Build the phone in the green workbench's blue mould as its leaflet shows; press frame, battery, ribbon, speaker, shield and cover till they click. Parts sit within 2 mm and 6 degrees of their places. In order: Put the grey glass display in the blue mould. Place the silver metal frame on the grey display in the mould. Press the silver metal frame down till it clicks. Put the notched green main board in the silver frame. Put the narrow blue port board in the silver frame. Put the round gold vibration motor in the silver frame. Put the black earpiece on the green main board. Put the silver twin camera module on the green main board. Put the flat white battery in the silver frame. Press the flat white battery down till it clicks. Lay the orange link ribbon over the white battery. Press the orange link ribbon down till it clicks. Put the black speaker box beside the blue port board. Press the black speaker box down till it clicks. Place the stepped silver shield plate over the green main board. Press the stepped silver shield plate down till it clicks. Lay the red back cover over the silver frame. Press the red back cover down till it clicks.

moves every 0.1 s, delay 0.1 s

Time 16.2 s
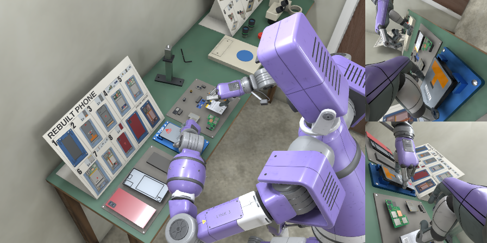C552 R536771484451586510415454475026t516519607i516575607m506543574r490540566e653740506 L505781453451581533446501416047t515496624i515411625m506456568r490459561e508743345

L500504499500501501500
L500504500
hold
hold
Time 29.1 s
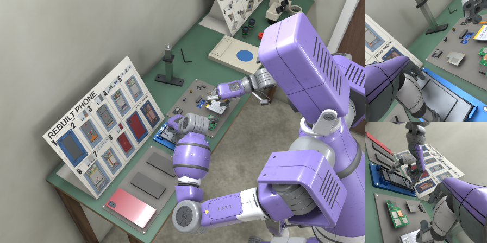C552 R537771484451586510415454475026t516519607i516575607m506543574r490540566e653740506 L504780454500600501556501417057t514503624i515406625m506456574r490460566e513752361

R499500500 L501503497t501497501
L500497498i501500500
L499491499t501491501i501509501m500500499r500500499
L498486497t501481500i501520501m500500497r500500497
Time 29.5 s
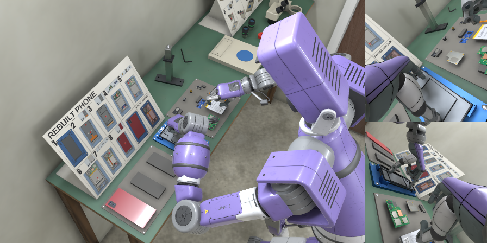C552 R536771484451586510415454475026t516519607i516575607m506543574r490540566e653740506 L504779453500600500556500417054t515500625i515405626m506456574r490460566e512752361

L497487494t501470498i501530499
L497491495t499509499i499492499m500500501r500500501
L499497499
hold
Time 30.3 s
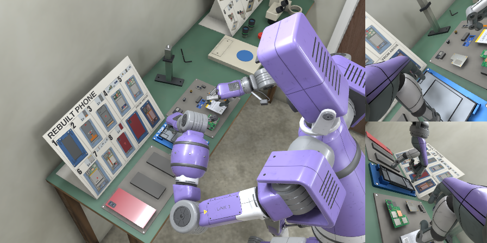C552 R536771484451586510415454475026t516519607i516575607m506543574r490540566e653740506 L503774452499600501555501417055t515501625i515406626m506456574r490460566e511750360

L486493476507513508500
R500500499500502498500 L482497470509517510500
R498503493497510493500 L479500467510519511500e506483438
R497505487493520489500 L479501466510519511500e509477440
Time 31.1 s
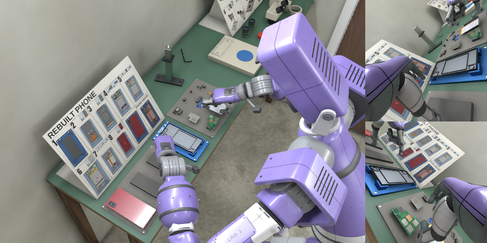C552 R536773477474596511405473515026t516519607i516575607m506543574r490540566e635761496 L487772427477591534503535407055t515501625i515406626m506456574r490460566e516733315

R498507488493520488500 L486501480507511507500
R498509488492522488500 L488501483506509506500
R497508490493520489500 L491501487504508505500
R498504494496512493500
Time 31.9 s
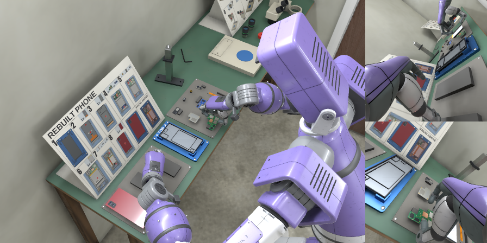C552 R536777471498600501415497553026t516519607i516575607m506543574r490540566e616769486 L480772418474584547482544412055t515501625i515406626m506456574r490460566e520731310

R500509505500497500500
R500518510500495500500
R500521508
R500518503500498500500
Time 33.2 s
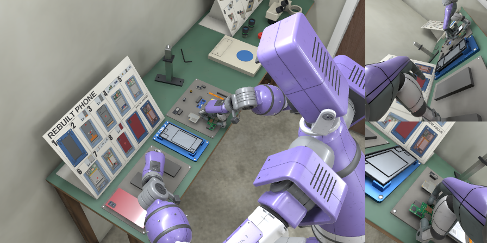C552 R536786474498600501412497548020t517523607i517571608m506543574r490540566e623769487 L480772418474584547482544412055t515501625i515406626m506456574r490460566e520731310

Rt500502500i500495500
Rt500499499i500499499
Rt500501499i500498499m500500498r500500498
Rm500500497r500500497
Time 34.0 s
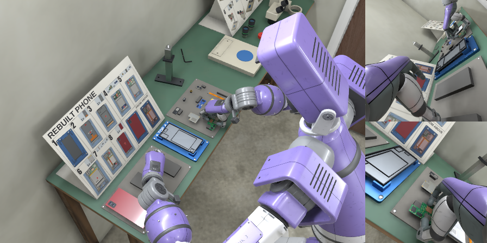C552 R536786474498600501412497548017t517524607i517568608m506543570r490541562e623769487 L480772418474584547482544412055t515501625i515406626m506456574r490460566e520731310

R500498500m500501498r500501499
R499495500
R497491499e493497504
R494489498
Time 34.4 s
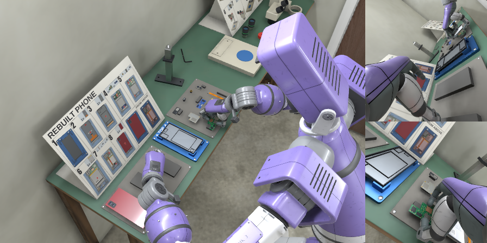C552 R535785474498600501412497548017t517524607i517568608m506544569r490541561e622769487 L480772418474584547482544412055t515501625i515406626m506456574r490460566e520731310

R483489495500501500500
R472492491
R462494487500501500500
R455497484500502500500
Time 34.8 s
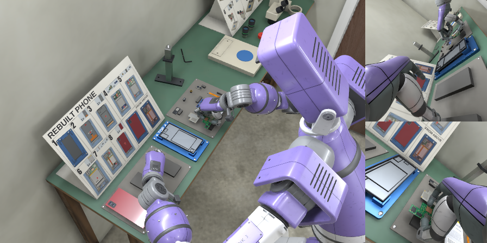C552 R527780471498600501413498549017t517524607i517568608m506544568r490541561e608768484 L480772418474584547482544412055t515501625i515406626m506456574r490460566e520731310

R451498483
R452500483500502500500e457490483
R456501485e463484491
R463502487500501501500e470484494
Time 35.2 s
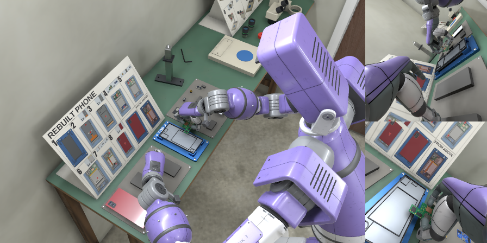C552 R508780465499600501414498551017t517524607i517568608m506544568r490541561e592766478 L480772418474584547482544412055t515501625i515406626m506456574r490460566e520731310

R472503491500501501500e479490492
R481505494500501501500e487495492
R490503497
R497501499
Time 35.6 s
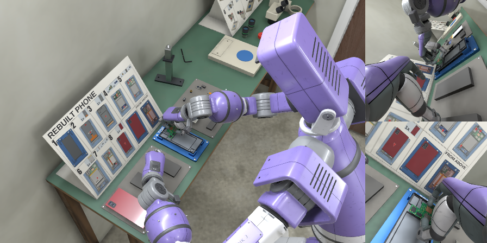C552 R495781460499600501415498553017t517524607i517568608m506544568r490541561e582760475 L480772418474584547482544412055t515501625i515406626m506456574r490460566e520731310

hold
hold
hold
R501502501
R501504501500501500500
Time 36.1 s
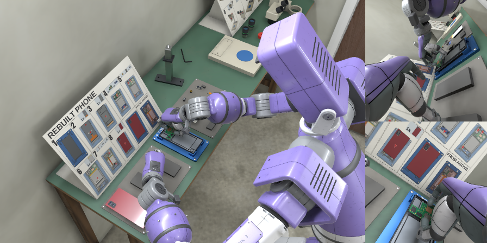C552 R495781460498600501415498553017t517524607i517568608m506544568r490541561e582760475 L480772418474584547482544412055t515501625i515406626m506456574r490460566e520731310

hold
hold
hold
R499499500
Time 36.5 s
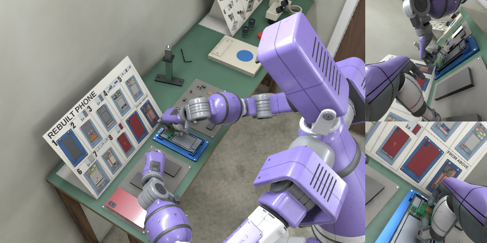C552 R495782460498600502415498553017t517524607i517568608m506544568r490541561e582761474 L480772418475584547482544412055t515501625i515406626m506456574r490460566e520731310

R499498499
R499499499
R500501500
R500502500
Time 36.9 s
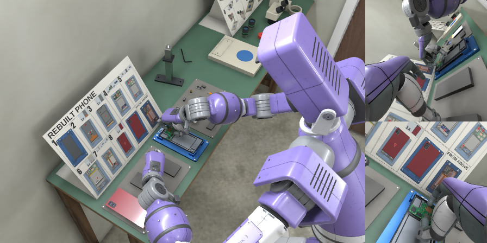C552 R495782460498600501415498553017t517524607i517568608m506544568r490541561e582761474 L480772418474584547482544412055t515501625i515406626m506456574r490460566e520731310

R500501500
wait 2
Ri500499499
Rt500499500i500499500
Ri500501500
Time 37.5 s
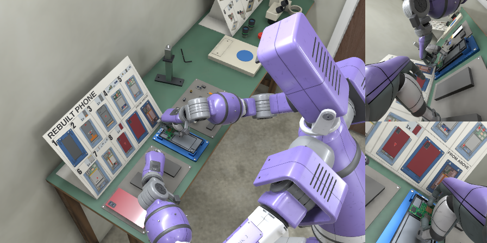C552 R494782460498600501415498553018t517524607i517568608m506544568r490541561e582761474 L480772418474584547482544412055t515501625i515406626m506456574r490460566e520731310

Rt500498500i500502500
Rt500497500i500503500
Ri499505500m500500502r500500502
Rm500500504r500499503
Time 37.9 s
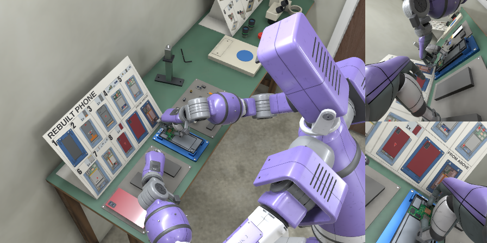C552 R494782460498600501415498553021t517521607i517570608m506544568r490541561e582761474 L480772418474584547482544412055t515501625i515406626m506456574r490460566e520731310

Ri500502500m500499505r500499504
R500499500
R500496500m500500502
R500493500r500500501
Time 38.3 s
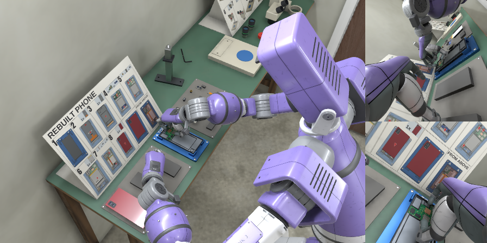C552 R494782460498600501415498553023t517520607i517573608m506543573r490540565e582761474 L480772418474584547482544412055t515501625i515406626m506456574r490460566e520731310

R500491500
R500493500t500501499
hold
hold
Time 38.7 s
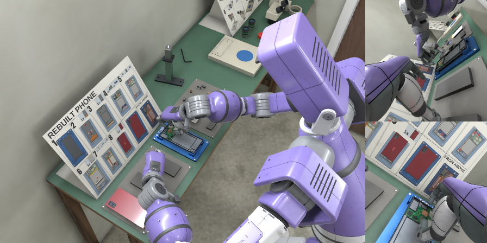C552 R495779460498600501415498553023t517521606i517573608m506544574r490540566e581760474 L480772418474584547482544412055t515501625i515406626m506456574r490460566e520731310

hold
R508496511500490500500t500506500i500494500
R516493523500480500500t501511500i501489500
R521495531500474500500t501511500i501488500 L500500501
R523498534500472500500i501495500
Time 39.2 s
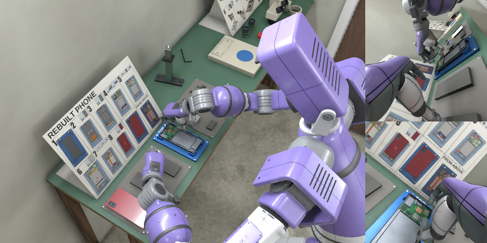C552 R499777466498600501407498536012t517528606i517566608m506544574r490540566e589759484 L480772418475584547482544412055t515501625i515406626m506456574r490460566e520731310

R525500536500470500500t500504500i501495500
R526501536499470500500t500503500
R526502537499470500500t500498498i501492497m500500499r500500499
R525502537499471500500t500497500i500499500m500500501r500500501
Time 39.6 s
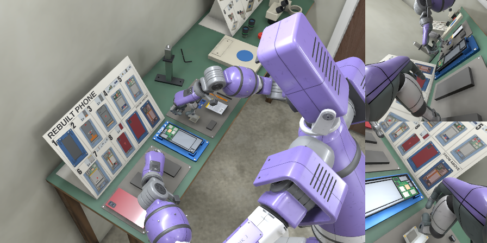C552 R510777481498600501400498492003t518534606i518559608m506544574r490540566e605754498 L480772418475584547482544412055t515501625i515406626m506456574r490460566e520731310

R524502536499471500500t500501500i500499500m500500501
R523503534499471500500t501509497i501493497m500500499r500500499
R521505530500474500500t500501500i500501500m499500500r500499500
R517506525500478500500t500500501r500499500
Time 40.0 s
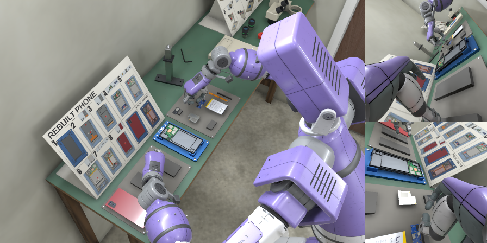C552 R520779497498600499413497451000t518537605i519554606m506544573r490540566e612748505 L480772418475584547482544412055t515501625i515406626m506456574r490460566e520731310

R509505513500487500500i499505502m500500501r500500501
R503502504
hold
hold
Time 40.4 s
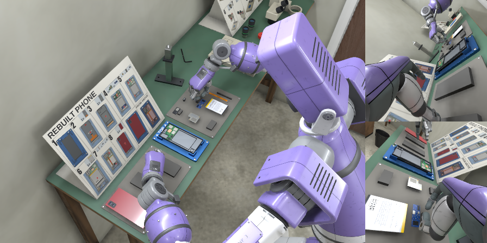C552 R524780502498600498421497438001t518535607i518558608m506544574r490540566e612747506 L480772418475584547482544412055t515501625i515406626m506456574r490460566e520731310

R502503498
R503507496
R503513496
R502516497
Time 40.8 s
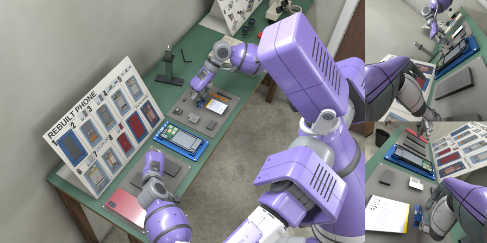C552 R524782501498600499421497438001t518535607i518558608m506544574r490540566e614748505 L480772418474584547482544412055t515501625i515406626m506456574r490460566e520731310

R501514498
R500507500
R500504500
R500503500
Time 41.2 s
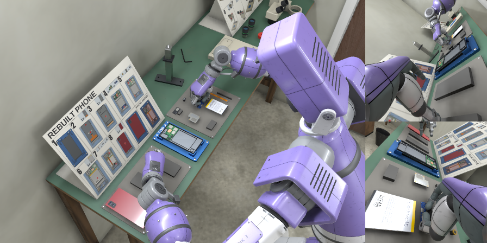C552 R525787500498600499421497438001t518535607i518558608m506544574r490540566e614750504 L480772418474584547482544412055t515501625i515406626m506456574r490460566e520731310

R500502500
hold
R498501497
R496501494t499500500
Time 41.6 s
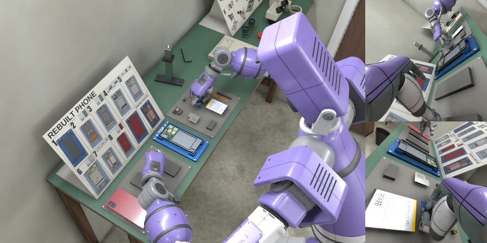C552 R525788500498600499421497438001t518535606i518558608m506544574r490540566e614750504 L480772418474584547482544412055t515501625i515406626m506456574r490460566e520731310

R494501491
R494501491
R494501492
R495500493i500501501
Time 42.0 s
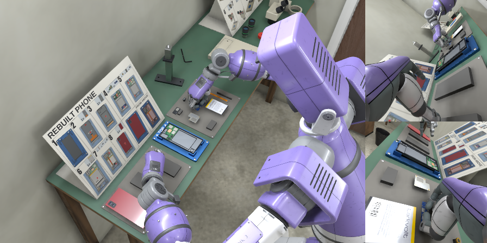C552 R522788496498600499421497438000t517535606i518558607m506544574r490540566e612751503 L480772418474584547482544412055t515501625i515406626m506456574r490460566e520731310

R497500496
hold
R500497500
R500494500
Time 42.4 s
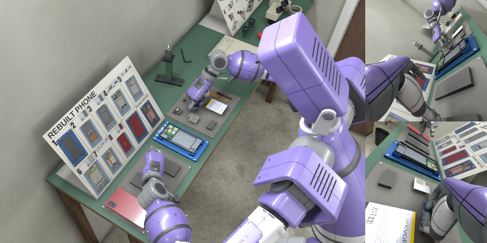C552 R521788495498600499421497438001t517535606i519558608m506544574r490540566e611751503 L480772418474584547482544412055t515501625i515406626m506456574r490460566e520731310

R500492500
R500492500
R500495500
hold
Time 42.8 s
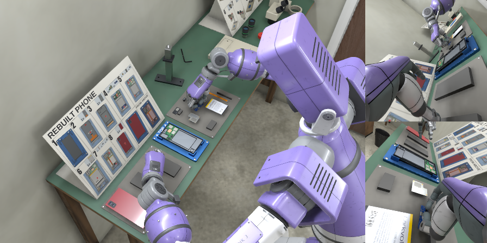C552 R521784495498600499421497438001t517535606i518559608m506544574r490540566e611750503 L480772418474584547482544412055t515501625i515406626m506456574r490460566e520731310

hold
R500493500500506500500t500497500i499503499
R500486500500513500500t501492501i499508500
R500488500500519499500t500490502i499509500
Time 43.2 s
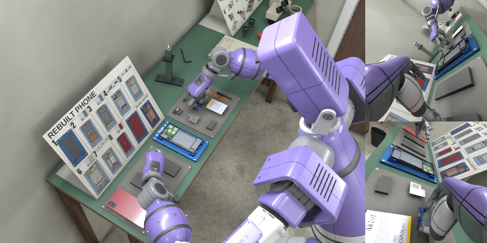C552 R521781495498600499416497446005t517532606i518562608m506544574r490540566e612750504 L480772418474584547482544412055t515501625i515406626m506456574r490460566e520731310

R500494500500525499500
R500497500500528500500t500497499
R500497500500529501500
R500496500500528500500
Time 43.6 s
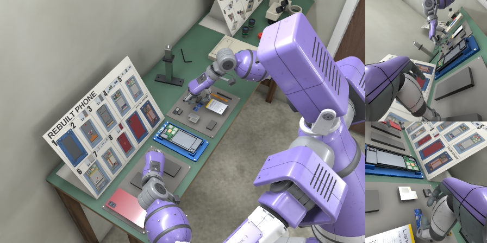C552 R521779495497600500402497483015t517526607i517568608m506544574r490540566e617751504 L480772418475584547482544412055t515501625i515406626m506456574r490460566e520731310

R500497500500528500500
R499498500500528500500
R500498500500529500500
R500498500500529500500
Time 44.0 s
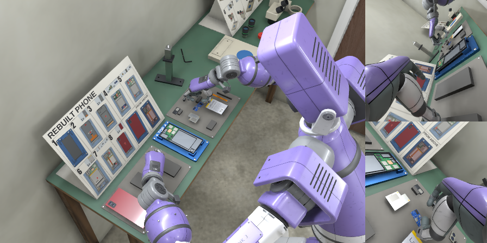C552 R521778495498600501402498520015t518526606i517568608m506544574r490540566e617754501 L480772418475584547482544412055t515501625i515406626m506456574r490460566e520731310

R500499500500528500500
R500501500500528500500
R500502500501526500500
R500501500501516499500
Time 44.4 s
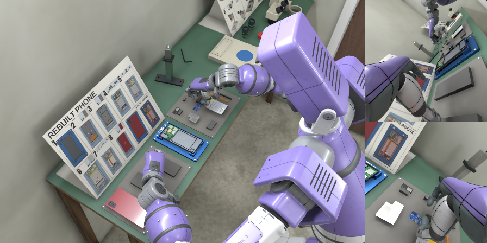C552 R521778495497600501419497559015t518526606i517568608m506544574r490540566e612759496 L480772418474584547482544412055t515501625i515406626m506456574r490460566e520731310

R499500500500506499500
R500500500
hold
R500501500
R500506500
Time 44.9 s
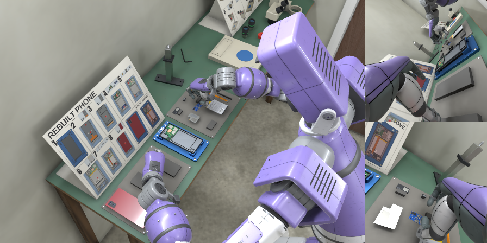C552 R521778495498600502425498566015t518526606i517568608m506544574r490540566e609760494 L480772418474584547482544412055t515501625i515406626m506456574r490460566e520731310

R500513500e506502500
R501517500e507503500
R501518500
R500516500
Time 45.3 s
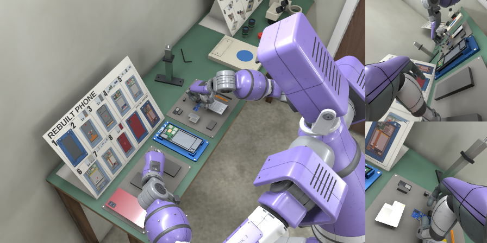C552 R522784495499600502425498566015t518526606i517568608m506544574r490540566e611761494 L480772418475584547482544412055t515501625i515406626m506456574r490460566e520731310

R500512500
R500506500
hold
hold
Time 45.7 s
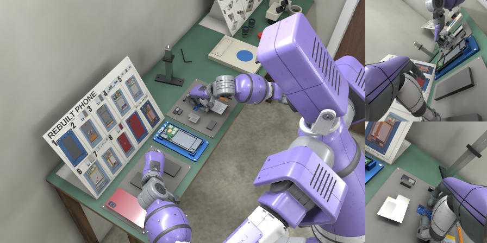C552 R522788495498600502425498566015t518526606i517568608m506544574r490540566e612762493 L480772418474584547482544412055t515501625i515406626m506456574r490460566e520731310

Rt500505500i500495500
hold
Ri500495500
Ri501495500
Rt500501500i501495500
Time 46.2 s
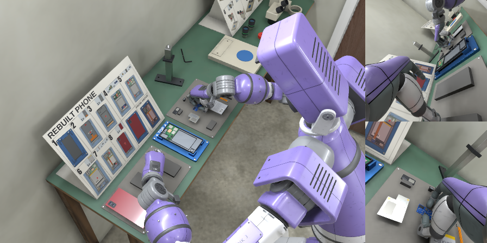C552 R522788495498600502425498566008t518530606i518563608m506543574r490540566e612762493 L480772418474584547482544412055t515501625i515406626m506456574r490460566e520731310

Rt500502500i501495500
Rt500500499i500499499r500500499
Rt500503498i500498498m500500497r500500497
hold
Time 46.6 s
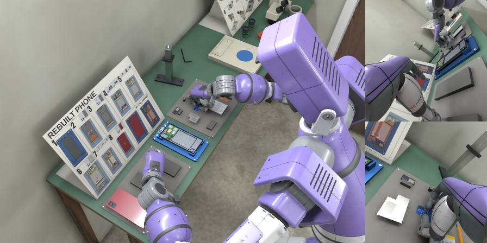C552 R522788495498600502425498566007t517530606i518560608m506543574r490540566e612762493 L480772418474584547482544412055t515501625i515406626m506456574r490460566e520731310

Rt500503499i500496499m500500497r500500497
Rm500500497r500500497
Ri501495499m500500497r500500497
Rm500500497r500500497
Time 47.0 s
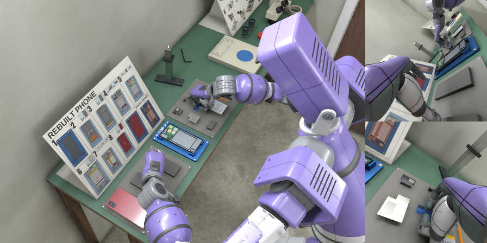C552 R522788495498600502425498566006t517532606i518560607m506544570r490540562e612762493 L480772418474584547482544412055t515501625i515406626m506456574r490460566e520731310

R500500500
R500497500t500503498m500500497r500501498
R500493500
R499489499
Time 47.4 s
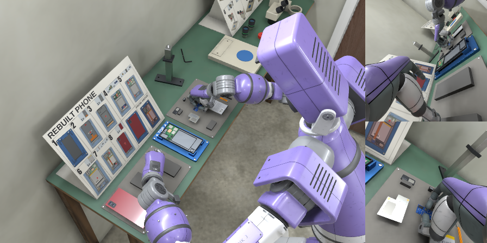C552 R522787495498600502425498566005t518532607i518560608m506544567r490541559e612762493 L480772418475584547482544412055t515501625i515406626m506456574r490460566e520731310

R499486492m500501498r500501499
R499485482500499500500
R498488470500498500500
R497492460500497500500
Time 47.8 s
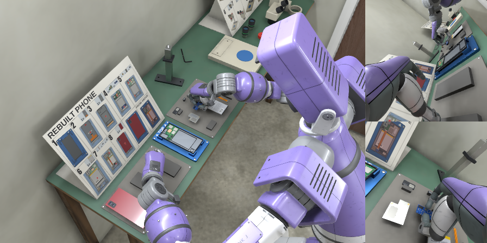C552 R521782492498600502425498566006t518532607i518560608m506544564r490542558e609762493 L480772418474584547482544412055t515501625i515406626m506456574r490460566e520731310

R497495454500496500500
R497498452500496500500e482506483
R497500451500496500500e481505482
R497500451500496500500
